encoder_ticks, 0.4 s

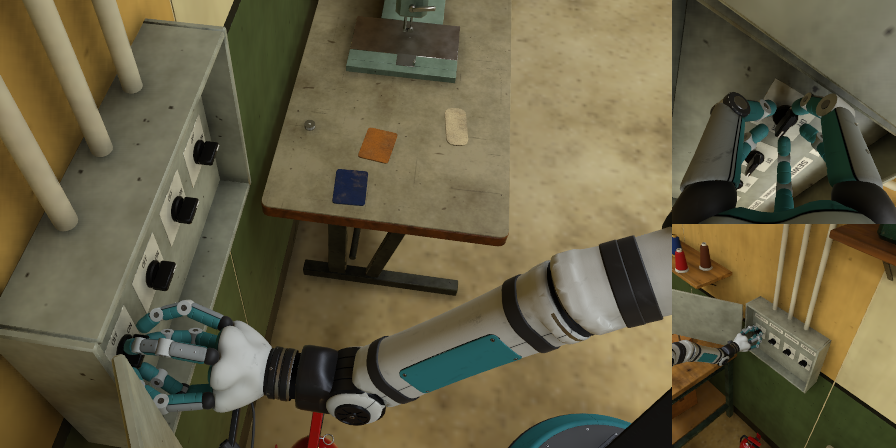R joints 35 56 80 14 -48 12, 751 -532 1288, 71 -71 0, -27 -26 93, 42, tips 0 -29 146, 28 -9 147, 17 23 147, -17 24 147, -28 -9 147. Torso joints 928. Camera 759 -139 2004, -34 -47 -82, -81 59 0
2442,2690,2960,2210,1506,2189,42,0,-29,146,28,-9,147,17,23,147,-17,24,147,-28,-9,147,928

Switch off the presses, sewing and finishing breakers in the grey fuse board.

2442,2697,2946,2214,1513,2185,28,0,-21,147,26,-8,146,13,17,147,-13,18,147,-20,-6,147,928
